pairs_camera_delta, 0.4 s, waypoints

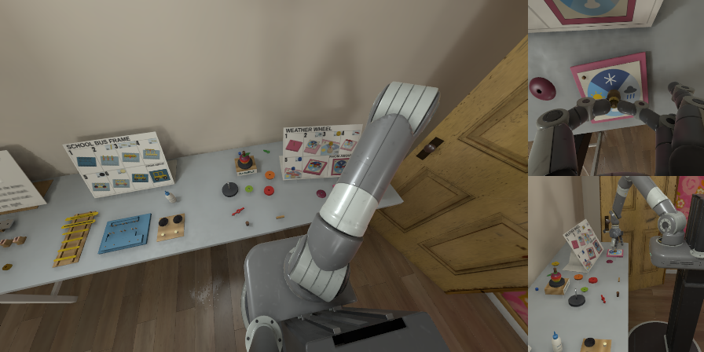R 477 71 942, 0 58 81, 100 2 -1, 9, tips 0 -20 158, 30 95 176, 0 12 160, -30 107 171. Base. Camera 1707, 0 -58 -81

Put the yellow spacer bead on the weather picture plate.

position x=+0 y=+6 z=+7 grip=-9 thumb thumb_x=+0 thumb_y=+6 thumb_z=-3 index index_x=+0 index_y=+0 index_z=+0 middle middle_x=+0 middle_y=-8 middle_z=-4 ring ring_x=+0 ring_y=+0 ring_z=+0 | base forward=+0 left=+0 turn_left=+0.0
